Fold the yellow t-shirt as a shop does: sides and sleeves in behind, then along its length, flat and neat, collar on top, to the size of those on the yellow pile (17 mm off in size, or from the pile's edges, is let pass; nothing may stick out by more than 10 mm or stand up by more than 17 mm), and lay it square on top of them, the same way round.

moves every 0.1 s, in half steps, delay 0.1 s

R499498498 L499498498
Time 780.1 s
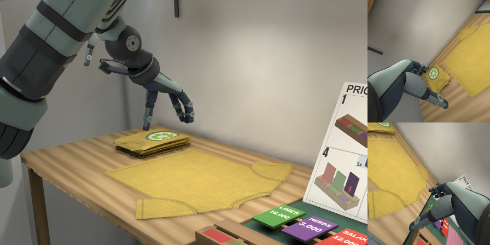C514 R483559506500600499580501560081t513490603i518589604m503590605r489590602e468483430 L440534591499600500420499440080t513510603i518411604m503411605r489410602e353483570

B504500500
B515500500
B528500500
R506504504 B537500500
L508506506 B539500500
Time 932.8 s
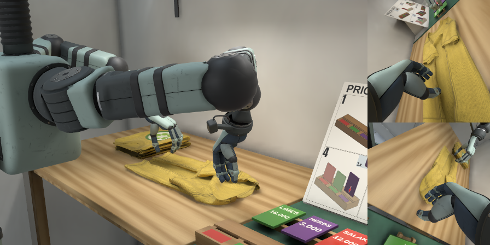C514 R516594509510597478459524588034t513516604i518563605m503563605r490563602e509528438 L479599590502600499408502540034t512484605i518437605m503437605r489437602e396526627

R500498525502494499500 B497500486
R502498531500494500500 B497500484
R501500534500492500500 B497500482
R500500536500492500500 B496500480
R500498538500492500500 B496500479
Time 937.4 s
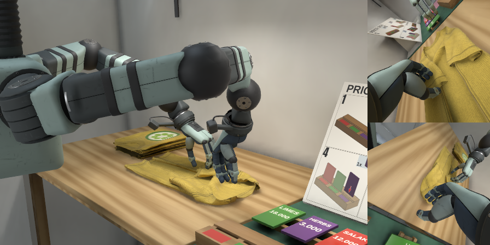C514 R515594508510597478459524588034t513516604i518563605m503563605r490563602e500524440 L503606572505600496421507561034t513484604i518438606m503438606r489437602e425531619

L497510499
L497506499
hold
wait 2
L499498498t500497500i500504500m500503500r500502500
L503498497t500495500i500506500m500506500r500504500
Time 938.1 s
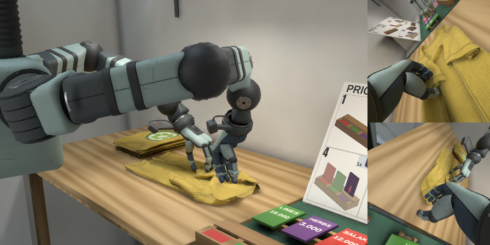C514 R515594508510597478459524588034t513516604i518563605m503563605r490563602e500524440 L503608572505600496421507561033t513484604i518438606m503438606r489437602e425532619

L504498494t500495500i500506500r500504500
L504500494t500495500i500506500m500506500r500504500
L504498494t500496500i500506500m500506500r500504500
L504498494t500496500i500506500m500506500r500504500
L504498494t500496500i500506500m500506500r500504500
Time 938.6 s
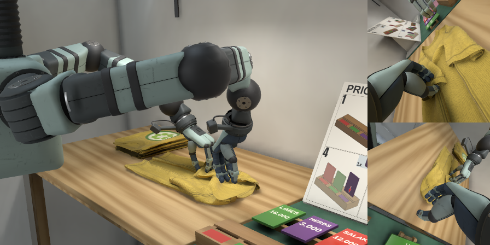C514 R515594508510597478459524588034t513516604i518563605m503563605r490563602e500524440 L504608571505600496421507561018t513477605i518447606m503446606r489443602e426532618

L503500495t500496500i500507500m500506500r500504500
L503498495t500496500i500507500m500506500r500504500e504508499
L504498494t500495500i500507499m500506499r500504500
L504498494t500495500i500507499m500506500r500504500
L503498495t500495500i500506499m500506500r500504500
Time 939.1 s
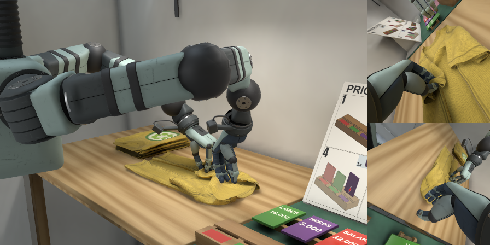C514 R515594508510597478459524588034t513516604i518563605m503563605r490563602e500524440 L506608570505600496421507561004t513472605i518456606m503455605r489449602e428533617

L501500497t500495500i500505499m500506500r500504500
Lt500494499m500506499r500504500
Lt500492499r500504500
Lt501488497i499506498m501504498r500506500
Lt503474489i498515493m501508495r500508500
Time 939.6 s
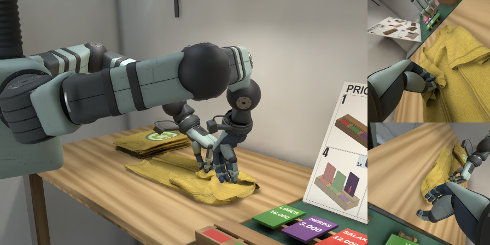C514 R515594508510597478459524588034t513516604i518563605m503563605r490563602e500524440 L506608569505600496421507561000t513470606i518459605m503460606r489454602e429533617

Lt505462478i496523487m502513492
Lt506460475i496524486m502514492
Lm503512493
Lt506462476m502513492
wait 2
L499494498
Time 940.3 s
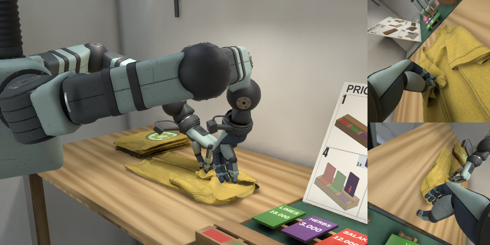C514 R515594508510597478459524588034t513516604i518563605m503563605r490563602e500524440 L506608569505600496421507561000t513467605i519459605m503460606r489462602e429533617

L499492498500498500500
L501490496500496500500
L503488495499496498500
L504484494499494498500
L504482494500492500500
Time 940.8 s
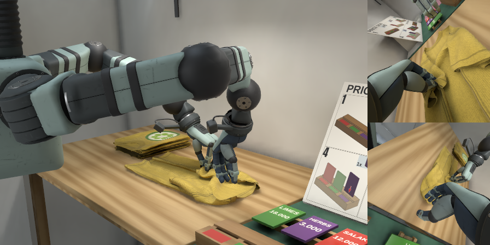C514 R515594508510597478459524588034t513516604i518563605m503563605r490563602e500524440 L507606568506600496420507559000t513467605i519459605m503460606r489462602e429532617

L506482492500492500500
L508482491500492500500
L509478490500490500500
L509476490499490498500
L511478490499488498500
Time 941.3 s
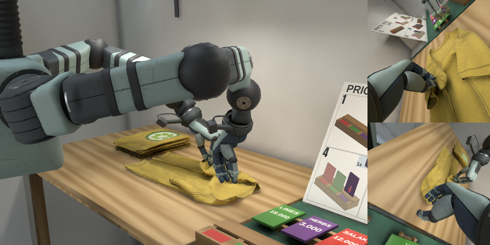C514 R515594508510597478459524588034t513516604i518563605m503563605r490563602e500524440 L509602567506600496415507553000t513467605i519459605m503460606r489462602e430529615

L513478487499488498500
L513478487499488498500
L511478488499488496500
L509480490499488496500
L508484491499490498500
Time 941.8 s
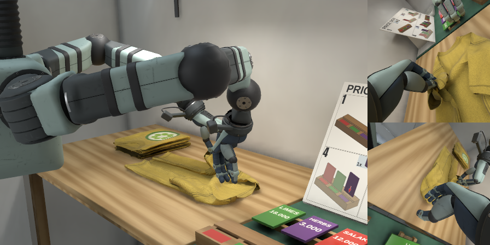C514 R516594508510597478459524588034t513516604i518563605m503563605r490563602e500524440 L513596564509600496410509543000t513467605i519459605m504460606r489462602e432527613

L504490494
hold
hold
hold
R496496499r500499500 L503492497
R493496498t500502500i500499500 L509486495499498498500
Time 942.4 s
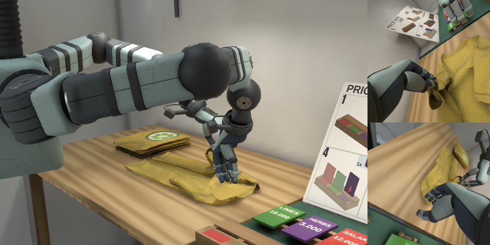C514 R515594508510597478459524588034t513516604i518563605m503563605r490563602e500524440 L515594563509599496408510539000t513467605i519459605m504460606r489462602e433525612

R492494496503500501500t500507500i500496500m500498500 L513482494
R492494496503502501500t500501500i500499500m501500500 L515482493499498498500
R490494497m500499500 L515480493499498498500
R491494499502500499500t500497500 L515480493499498498500
R490494501503500501500 L517480494499498498500e513502489
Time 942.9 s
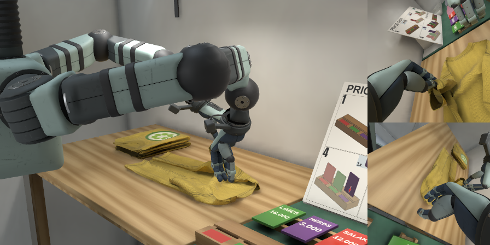C514 R514593508509597479460523589030t513519604i518561605m504562605r490562602e499524438 L519590561511599496408512537000t513467605i519459605m504460606r489462602e435523610

R490494501503502501500 L517482494499498498500
R491496503503502501500 L517486494499498498500
R489496504503502501500 L518488496499498498500
R487496506 L518490498499498496500
R488496508503500501500 L518492498
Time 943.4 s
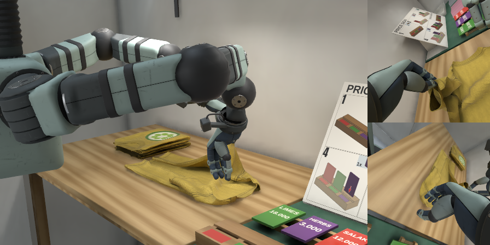C514 R512592508508598481460520590032t513517604i518561605m503562605r490562602e499524437 L524586560512599495407513535000t513467605i519459605m504460606r489462602e438523607

R488498508504500501500 L519496500
R488498508504502501500 L519498500499498498500
R489498510 L519496500499498496500
R489498512503502501500 L518496502
R487500517 L516498505499500496500
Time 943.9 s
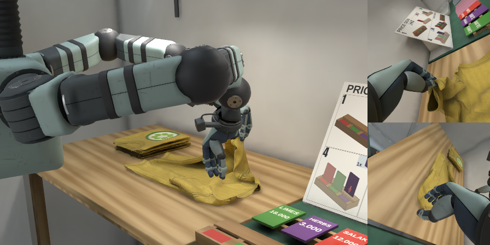C514 R509591511507598484461518590032t513517604i518561605m503562605r490562602e499524436 L530585560515599495407516534000t513467605i519459605m504460606r489462602e441523604

R486500522503500501500 L517498507499498496500
R486502526503500501500 L520500508499498496500
R484504527503502501500 L517504507
R483504531503502501500 L518510509499498496500
R482504535 L518512511
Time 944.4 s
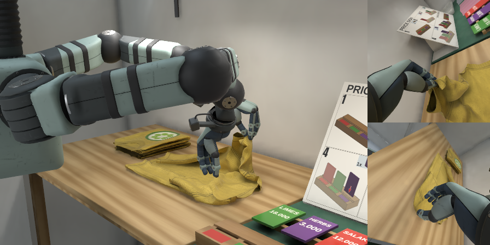C514 R506592517505599486462515591032t513517604i518561605m503562605r490562602e500525440 L536585561517598494407518533000t513467605i519459605m504460606r489462602e443525602

R483506537503502501500 L516516511499498496500
R482508540504502501500e508516529 L516516509498500494500
R481508542e508516535 L516516509
R481508544502500499500 L516514509499498496500
R482508546503500501500 L512514511
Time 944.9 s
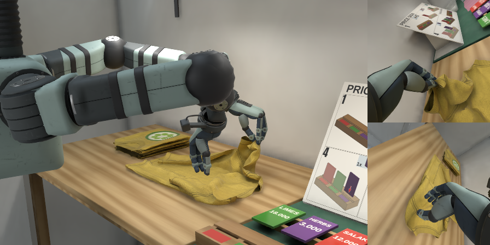C514 R502594528505599488463513592032t513517604i518561605m503562605r490562602e502528448 L541589564521598493408522532000t513467605i519459605m504460606r489462602e445529601

R482508546 L512514511501498496500
R482508546503502501500 L511514509
R481510544 L511514507499500498500
R485510543502500499500 L511514507499500498500
R484508541502500499500 L509514508499498498500
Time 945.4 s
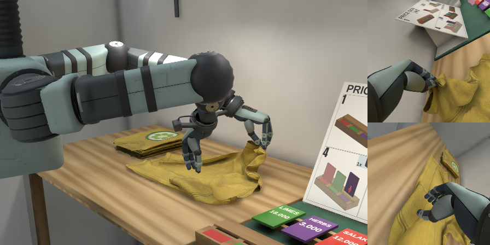C514 R497597541503599490464511593032t513517604i518561605m503562605r490562602e502529459 L545594567523597492408524531000t513467605i519459605m504460606r489462602e447533599

R484508539e500514536 L507512508499498498500
R486508539503502501500 L506512506
R488508534 L506510504
R491506529502500499500 L505508503499500498500
R491502518 L503504503
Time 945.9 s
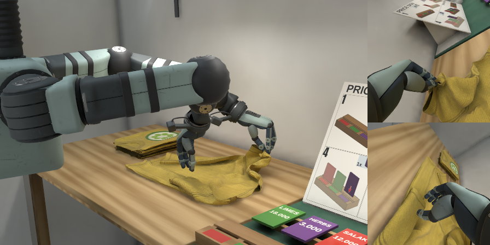C514 R494600552503600491464509593032t513517604i518561605m503562605r490562602e502532469 L548598569524597492408525530000t513467605i519459605m504460606r489462602e449536597

hold
L497498499
hold
hold
hold
